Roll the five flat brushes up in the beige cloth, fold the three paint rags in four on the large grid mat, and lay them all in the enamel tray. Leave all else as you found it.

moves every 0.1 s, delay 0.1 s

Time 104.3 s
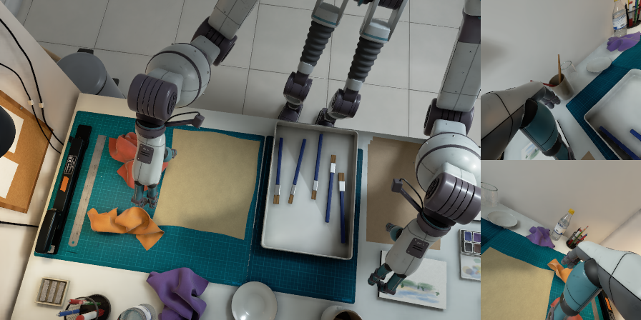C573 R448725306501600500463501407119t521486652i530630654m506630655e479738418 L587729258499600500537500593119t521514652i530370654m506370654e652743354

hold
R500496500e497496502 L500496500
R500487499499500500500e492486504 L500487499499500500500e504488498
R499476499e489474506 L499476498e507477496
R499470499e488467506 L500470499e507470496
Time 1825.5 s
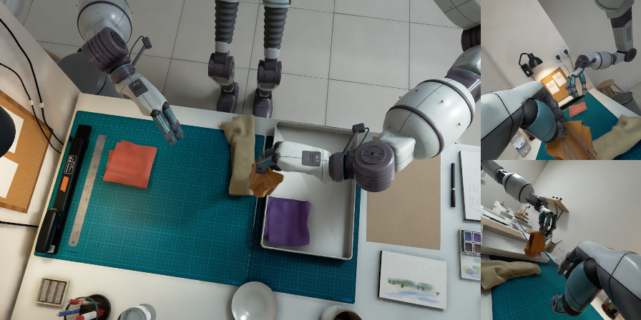C573 R452725340530587460551450430050t521523653i530593655m506593655e392732479 L515711311448586505585552490000t521453654i529434656m506436655e647674377

L520501505
L519502505500500501500
L514506503e507497509
L509510501e503500505
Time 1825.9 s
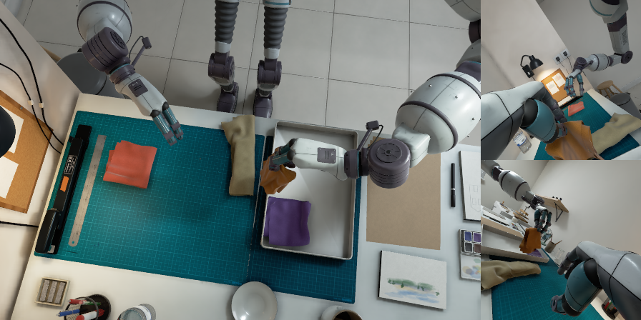C573 R452725340530587460551450430050t521523653i530593655m506593655e392732479 L523712313447585505584553491000t521453654i529434656m506436655e652673383

L506513499501500501500e501503503
L506513498
L507512498500500501500
L506511499500501501500
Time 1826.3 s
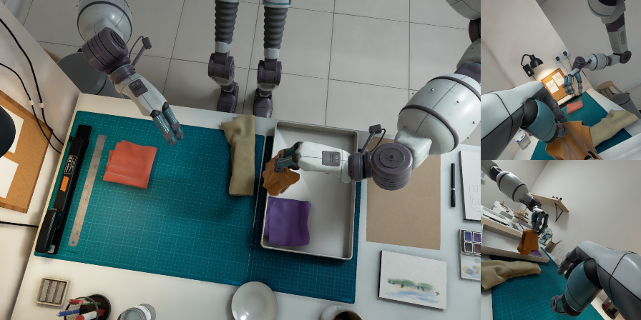C573 R451725340530587460551450430050t521523653i530593655m506593655e392732479 L526717313446584506584554491000t521453654i529434656m506436655e653674385

L506512500500500501500
L506512499500500501500
L510510499
L513507498
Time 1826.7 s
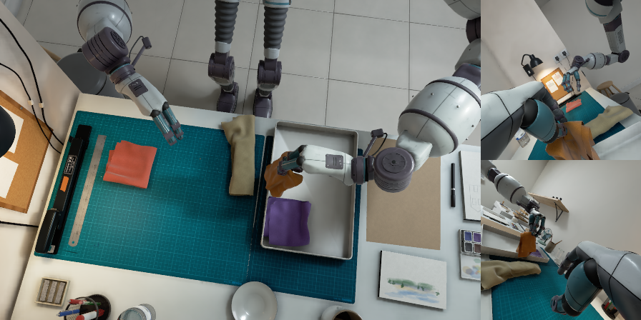C573 R452725340530587460551450430050t521523653i530593655m506593655e392732479 L528721313445583506583555491000t521453654i529434656m506436655e653676386

L515505498
L515506498
L515506498e504496504
L515506498e504496503
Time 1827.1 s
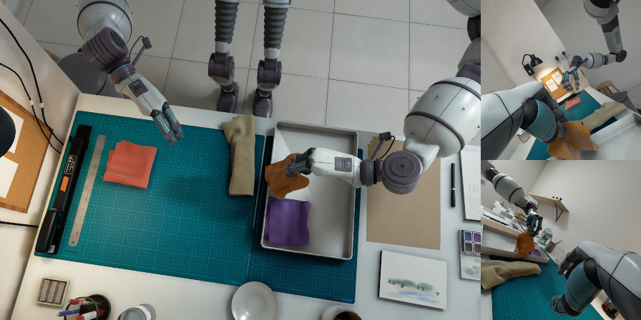C573 R452725340530587460551450430050t521523653i530593655m506593655e392732479 L535724312445583506582556491000t521453654i529434656m506436655e654676388

L515505497e504497504
L514506498e503499504
L515505497500500499500e503497503
L516507498500500498500e503496503
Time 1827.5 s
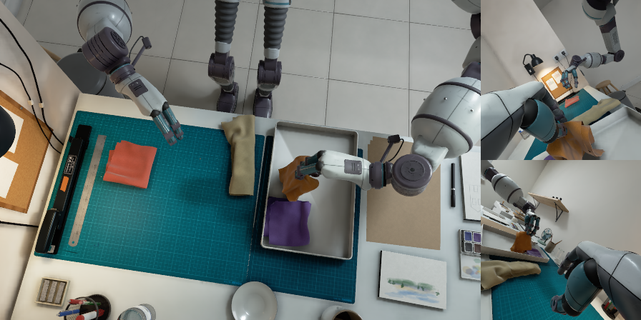C573 R452725340530587460551450430050t521523653i530593655m506593655e392732479 L540726311445583506582556491000t521453654i529434656m506436655e655675390

L516507498500500498500
L515507498500500497500
L515507498500500497500
L515507497500500497500
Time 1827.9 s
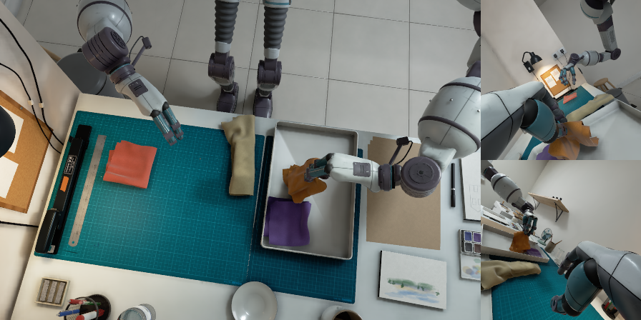C573 R452725340530587460551450430050t521523653i530593655m506593655e392732479 L547729310447585506584553491000t521453654i529434656m506436655e656674391

L515507498
L514507498500500498500
L510504499
hold
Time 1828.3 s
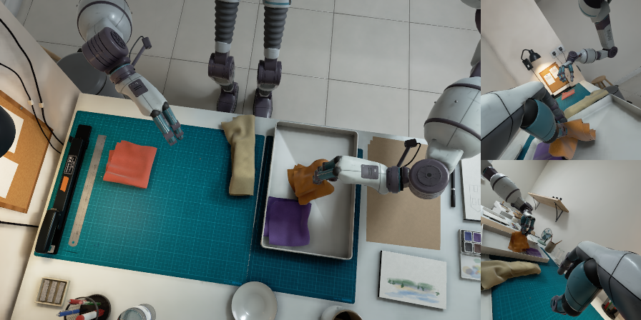C573 R452725340530587460551450430050t521523653i530593655m506593655e392732479 L554732309450586506586551491000t521453654i529434656m506436655e657673393

hold
hold
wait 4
L504503500499501498500
L509507500499502497500
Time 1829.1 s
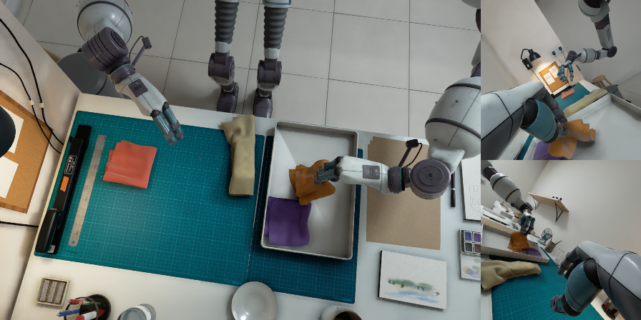C573 R452725340530587460551450430050t521523653i530593655m506593655e392732479 L554732309450587506586550491000t521453654i529434656m506436655e658673393

L511508500500502496500
L511508501500502496500
L511508501499502496500
L511508500499502496500e501495499
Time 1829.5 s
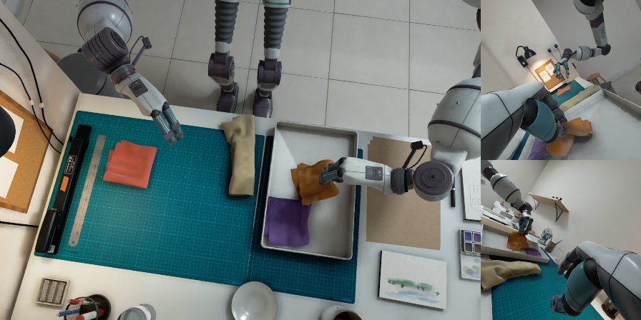C573 R452725340530587460551450430050t521523653i530593655m506593655e392732479 L559736309455589506588545487000t521453654i529434656m506436655e658672392

L511508500500502496500e501495498
L510507500500502496500
L508509501500502496500
L507507500499501496500
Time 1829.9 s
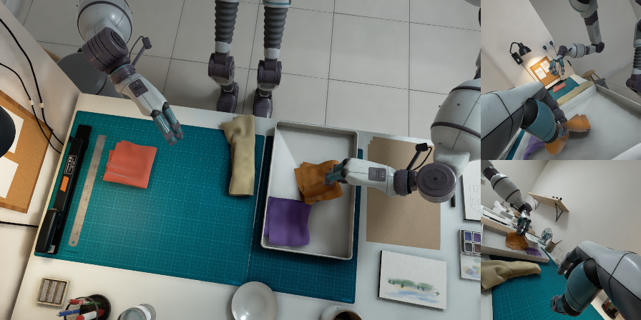C573 R452725340530587460551450430050t521523653i530593655m506593655e392732479 L563739309460591507590541485000t521453654i529434656m506436655e658671392

L506508500499501495500
L506507501499502495500
L505508501499502495500
L505508501499502495500
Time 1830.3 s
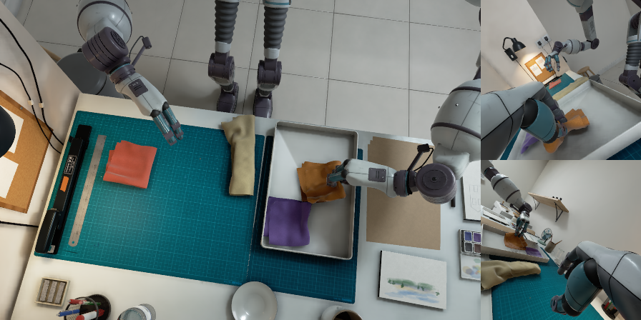C573 R452725340530587460551450430050t521523653i530593655m506593655e392732479 L566742309465594506592535483000t521453654i529434656m506436655e658670392

L505508500499502495500
L506506500499502495500
L504504500
hold
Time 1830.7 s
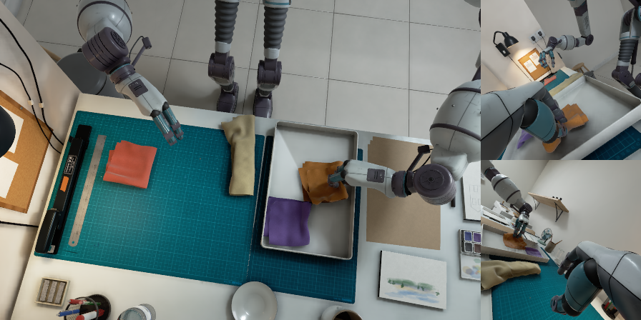C573 R452725340530587460551450430050t521523653i530593655m506593655e392732479 L568746310472596506594529480000t521453654i529434656m506436655e658670391

hold
hold
L499502502500500498500
L498504503499499496500
L498505504499499495500
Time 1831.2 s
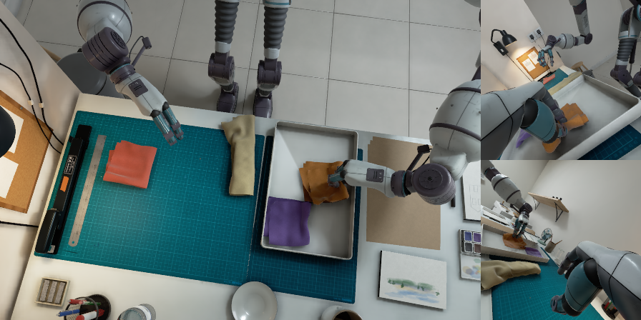C573 R452725340530587460551450430050t521523653i530593655m506593655e392732479 L568746310474596506594527479000t521453654i529434656m506436655e658670391

L498505505499499495500
L498506504499499495500
L497505504499499496500
L495503503499499497500
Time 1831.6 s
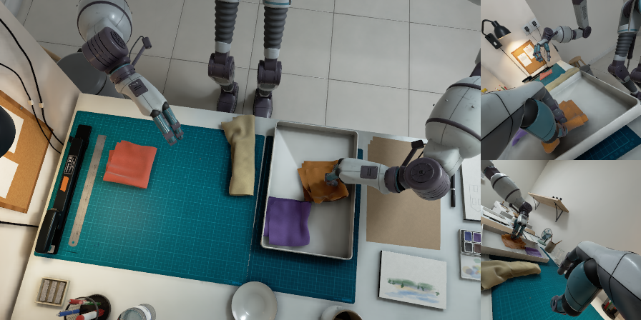C573 R452725340530587460551450430050t521523653i530593655m506593655e392732479 L568749312481598504596520480000t521453654i529434655m506436655e658669391

L492502503
L489501502
L489501502500499499500
L490501502
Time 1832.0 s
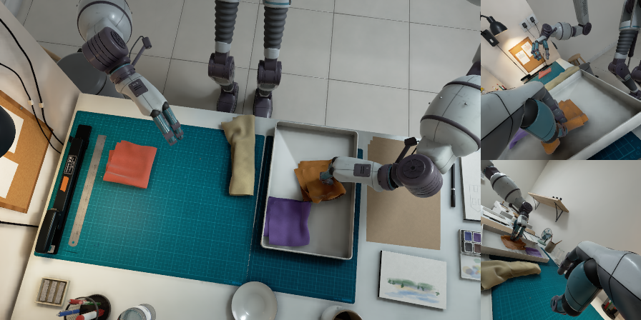C573 R452725340530587460551450430050t521523653i530593655m506593655e392732479 L564750313484599503597517481000t521453654i529434655m506436655e658670391

L490501502500499499500e499498497
L490501502500499499500
L490500502499499499500
L490501503
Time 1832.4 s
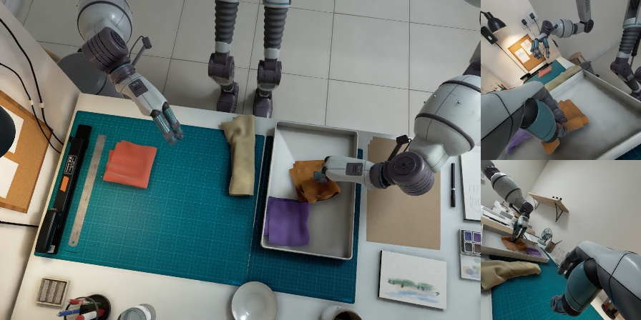C573 R452725340530587460551450430050t521523653i530593655m506593655e392732479 L561750313485599503597515483000t521453654i529435655m506436655e657669390

L490501502500499499500
L490501502
L490500501
L490500501
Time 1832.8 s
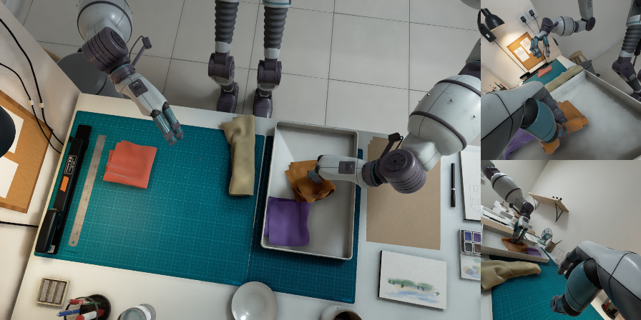C573 R452725340530587460551450430050t521523653i530593655m506593655e392732479 L557750314487599502598514484000t521454654i529435655m506436655e656670389

L490500500
L490500501500499500500
L490500501
L490500501
